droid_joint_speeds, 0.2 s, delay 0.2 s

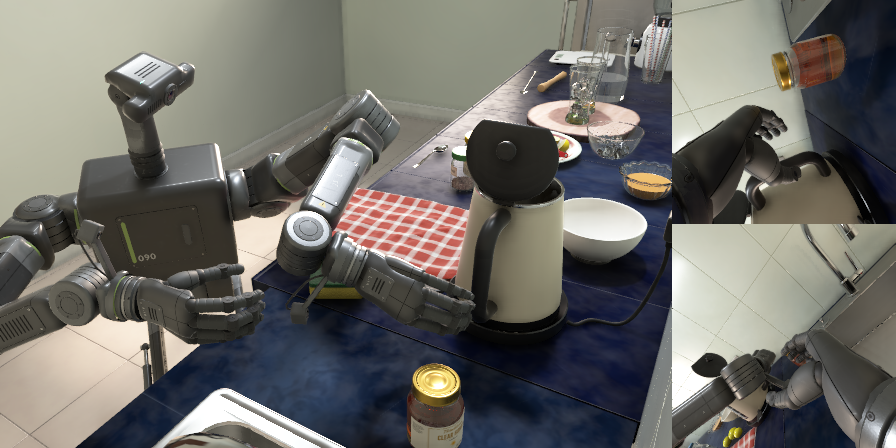R joints 92 21 -63 95 -107 27 -81, 542 142 201, -22 97 -4, 98 22 0, 64, tips 15 7 125, 21 86 126, 4 87 125, -12 87 122, -28 89 109. L joints -33 146 42 91 61 -92 34, 582 416 128, -19 86 -47, -98 -21 0, 61, tips 15 -9 125, 21 -84 125, 4 -85 125, -12 -85 122, -28 -87 109. Torso joints 175. Camera 1199 135 654, -85 18 -50, 24 97 -5

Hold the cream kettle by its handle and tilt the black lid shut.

[-0.01, 0.00, 0.00, 0.00, 0.00, -0.01, -0.01, 0.33, 0.000, 0.000, 0.000, 0.000, 0.000, 0.000, 0.000, 0.000, 0.000, 0.000, 0.000, 0.000, 0.000, 0.000, 0.000, -0.13, -0.37, 0.20, 0.19, -0.36, -0.07, -0.09, 0.37, 0.000, 0.000, 0.000, 0.000, 0.000, 0.000, 0.000, 0.000, 0.000, 0.000, 0.000, 0.000, 0.000, 0.000, 0.000, 0.003]
